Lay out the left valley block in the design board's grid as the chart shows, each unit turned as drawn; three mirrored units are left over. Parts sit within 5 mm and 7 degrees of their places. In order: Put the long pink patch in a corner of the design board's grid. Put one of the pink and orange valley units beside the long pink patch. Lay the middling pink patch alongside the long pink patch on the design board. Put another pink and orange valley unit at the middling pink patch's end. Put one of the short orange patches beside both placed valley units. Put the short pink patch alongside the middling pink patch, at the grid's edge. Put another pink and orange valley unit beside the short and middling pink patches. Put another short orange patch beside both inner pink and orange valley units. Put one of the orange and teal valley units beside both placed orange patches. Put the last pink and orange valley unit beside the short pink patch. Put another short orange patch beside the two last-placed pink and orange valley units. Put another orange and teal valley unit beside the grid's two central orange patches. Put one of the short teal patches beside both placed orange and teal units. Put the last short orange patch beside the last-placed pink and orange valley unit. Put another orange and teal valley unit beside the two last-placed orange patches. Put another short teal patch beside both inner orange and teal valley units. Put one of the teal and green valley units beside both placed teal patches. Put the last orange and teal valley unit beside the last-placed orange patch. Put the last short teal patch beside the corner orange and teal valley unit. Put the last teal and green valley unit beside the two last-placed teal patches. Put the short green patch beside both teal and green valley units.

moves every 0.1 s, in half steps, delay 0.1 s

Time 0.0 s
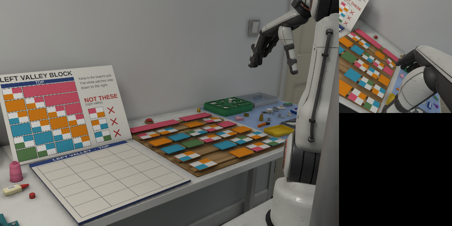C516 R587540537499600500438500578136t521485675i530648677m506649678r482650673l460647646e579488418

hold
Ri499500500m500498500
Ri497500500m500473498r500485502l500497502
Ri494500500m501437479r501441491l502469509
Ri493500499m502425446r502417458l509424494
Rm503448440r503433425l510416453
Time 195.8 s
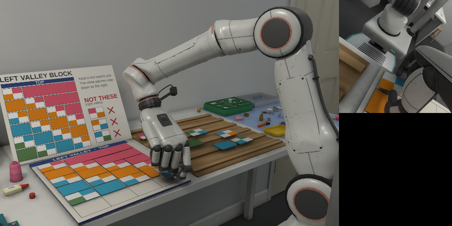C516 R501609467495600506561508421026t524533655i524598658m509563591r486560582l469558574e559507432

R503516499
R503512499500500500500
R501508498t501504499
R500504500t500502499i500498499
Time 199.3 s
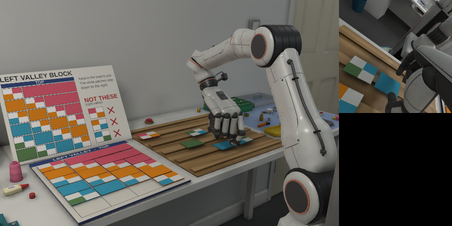C516 R550607530498600500558502418033t522529661i522604662m509562606r486557594l470555584e565517461

hold
hold
hold
hold
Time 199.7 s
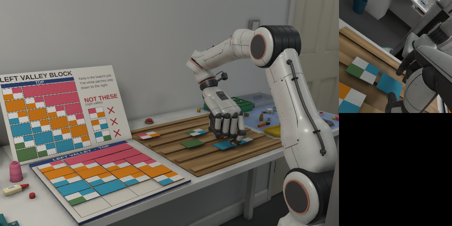C516 R550607530499600502558502418033t522529661i522604662m509562606r486557594l470555584e565517461

R499498497
hold
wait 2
R503510499
R503520499
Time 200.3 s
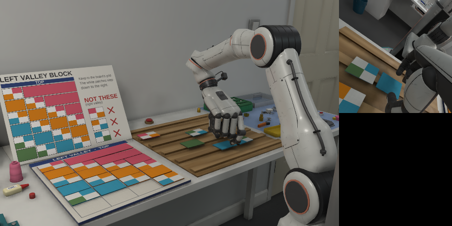C516 R550607530499600502558502418033t522529661i522604662m509562606r486557594l470555584e565517461

R503520499
R501516498t501502495i501497495
R501512498t501505494i501495494
R501508498i501496496
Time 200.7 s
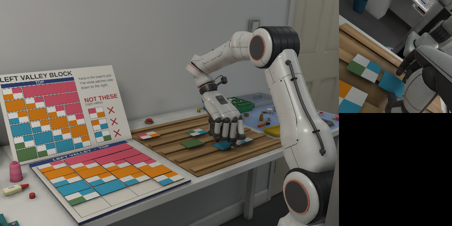C516 R550612530499600501558502418030t523530658i523602659m509562606r486557594l470555584e564518462

R501504498i501496498
R501504498t501502500i501495500
Rt500499501i500499500
Rt499500502i500498499m500500499r500500499
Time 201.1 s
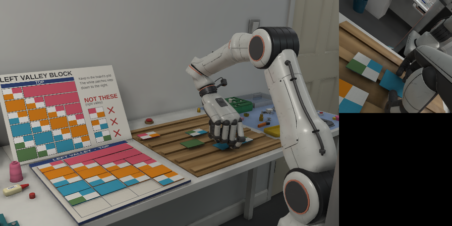C516 R550613530499600502558502418026t523533655i524598657m509562606r486557594l470555584e564518462

Rt499502501i500497498m500499495r500500496l500500497
Rl501500496
Rt500503499i500497500m500500495r500500496l501501496
R501494498m500500495r500500496l501501496
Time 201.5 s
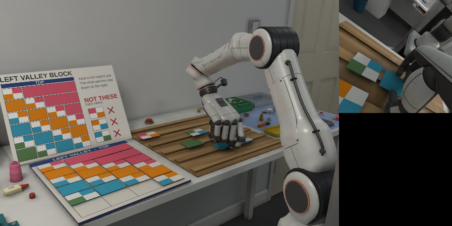C516 R550613530499600502558502418026t523533656i524598656m509561601r486557590l470555581e564518462

R501486498r500501496
R496474494m500500496r500501496l500501497
R490468486500498500500m500500496r500501496l500501497
R474466467
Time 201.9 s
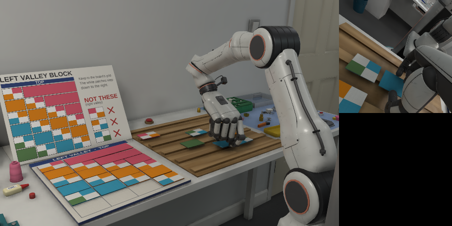C516 R549609529499600502558502419025t523533656i524598657m509562595r486558585l470557577e565516460

R455470449t501503498m500501497r499501498l500501498
R442480433502500501500
R436490422t501505498i501495499m500501499r500502498
R433494419501498503500
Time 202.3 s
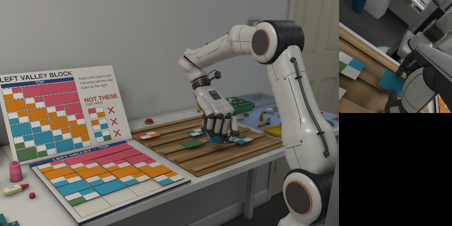C516 R539604518499600503559503419026t523533655i524598657m509563592r486559582l469558574e563512451

R432496420
R432498420
R431500418499500502500
R433500419500500504500
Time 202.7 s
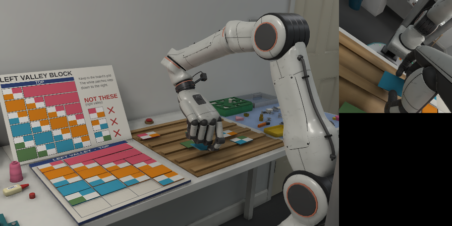C516 R525604500498600504559504420026t524533655i524598657m509563592r486560581l469558574e561509442

R432498420500498504500
R432498420500498504500
R431500418
R432502420500500504500
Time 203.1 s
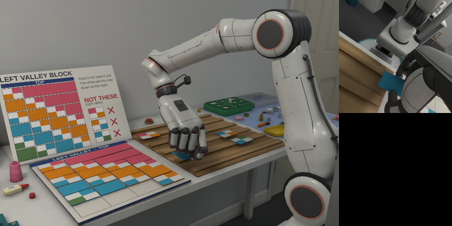C516 R510604483497600506560506420026t524533655i524598657m509563592r486560581l469558574e559507436

R432504420
R432508420500498504500
R431510422
R439510430
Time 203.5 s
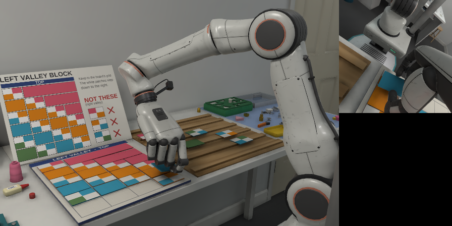C516 R495606466497600508561508421026t524533655i524598657m509563592r486560581l469558574e555508432

R450510440498498506500
R467506462
R484502481499500504500
hold
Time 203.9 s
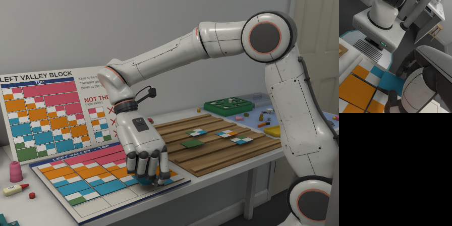C516 R485608454495600508562509422026t524533655i524598657m509563592r486560581l469558574e552509430

R500500500
hold
hold
hold
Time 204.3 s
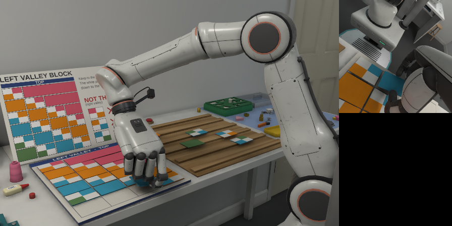C516 R485608454495600507561509422026t524533655i524598657m509563592r486560581l469558574e552509430

hold
R504500501
hold
R504498501
hold
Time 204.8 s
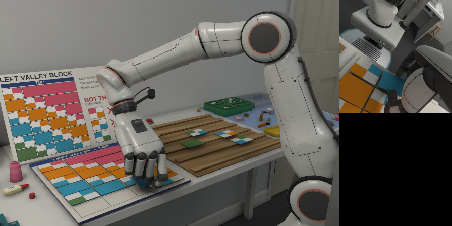C516 R485608454494600507561509422026t524533655i524598657m509563592r486560581l469558574e552509430

hold
R503500499498500499500
R503502499496500499500
R502508501
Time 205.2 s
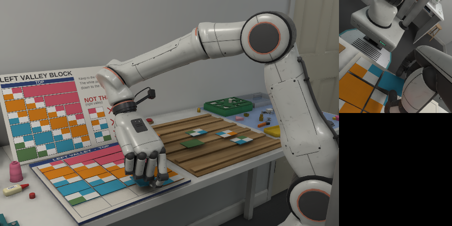C516 R485608454495600506561508421026t524533655i524598657m509563592r486560581l469558574e551509431

R502512501
R503514499
R503512499
R503510499500500500500
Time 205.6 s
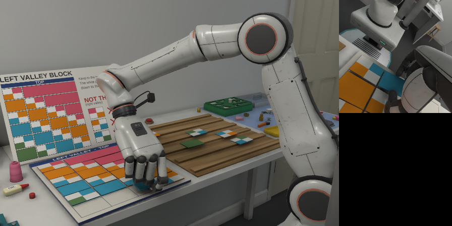C516 R485611454495600506561507421026t524533655i524598657m509563592r486560581l469558574e550510431

R502508501t500503499
Rt500501500i500499500
Rt500499500i500501500
Rt500499500i500502500
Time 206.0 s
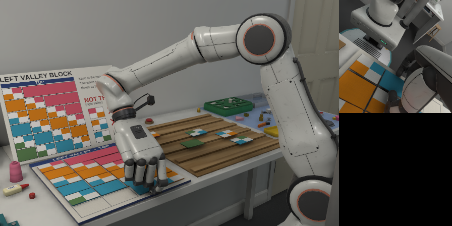C516 R485612454496600506561507421026t524533655i524598657m509563592r486560581l469558574e550510431

Rt500498500i500503500
Ri499504500m500499503r500499502l500499502
hold
Rr500499502
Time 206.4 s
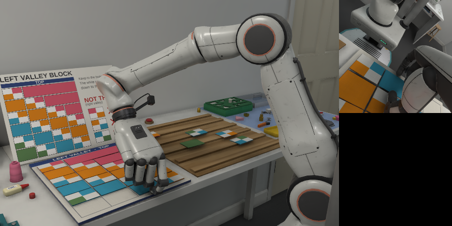C516 R485612454496600506561507421029t523531655i523601657m509562594r486559583l469557576e550510431

Ri500502500m500500501r500500501l501500501
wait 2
R503492499
R504484501t499497505i499503506m500500502r500499502l500500502
R507476505t497498505i499502506m500500506r500498504l501498503
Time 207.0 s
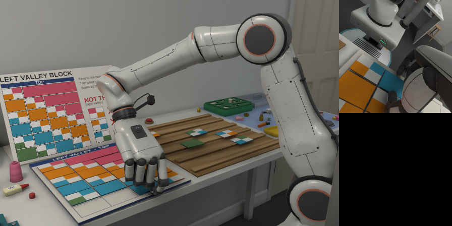C516 R485611454496600506561507421031t524531655i523603657m509562595r486559584l469557577e550510431

R515472512m500500507r500499507l501498506
R530470529t500500501m500500506r500499506l501499505
R547472550t500500501m500500504r500500503
R563480565499500497500t501500501m500500503r499500502l500500502
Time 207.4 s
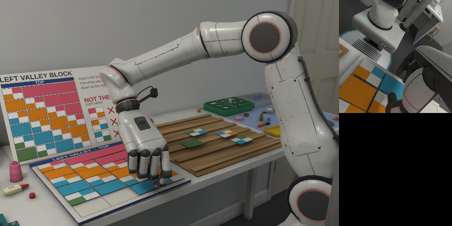C516 R489606459495600506561507421033t522529660i522605663m509562603r486557592l470555583e555508431

R571490572
R571498576499500497500r500500502
R573500577
R575500578
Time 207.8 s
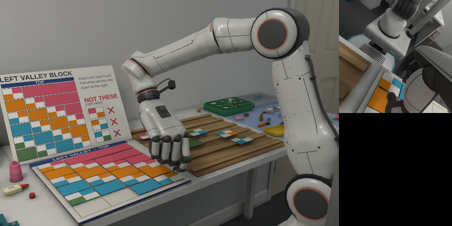C516 R504604474495600504562506421033t522529661i522605663m509562605r486557594l470555584e560507434

R576500576500498496500
R574500575
R575502578
R573500577501500496500
